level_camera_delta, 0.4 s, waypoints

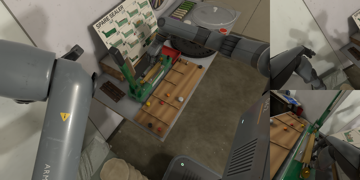R 66 725 680, -3 100 -5, -72 -6 -69, 16, tips 15 24 124, 25 69 125, 6 44 75, -13 40 67. L -243 347 210, 0 100 0, 85 0 -53, 96, tips 17 13 122, 29 -106 123, 6 -107 125, -18 -107 121. Base. Camera 1660, -6 83 56, 100 7 0

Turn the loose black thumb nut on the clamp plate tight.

R478500519499500500499t502501500i500500500m500500500r500500499 L498501499 B500500500
